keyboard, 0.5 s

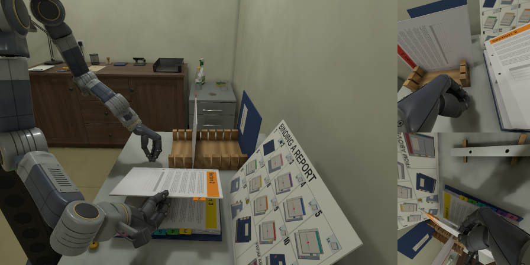R -83 431 444, 44 -5 90, 14 99 -1, 0, tips 15 40 123, 21 54 125, 4 54 125, -13 54 122, -28 50 109. L -174 511 730, 4 92 -39, -93 -10 -34, 0, tips 15 -42 124, 22 -51 126, 4 -49 125, -12 -51 122, -28 -53 109. Base. Camera 561, 0 48 88, 100 -1 0

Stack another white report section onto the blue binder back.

R> f4 thumb 1 1 0 little 0 1 0
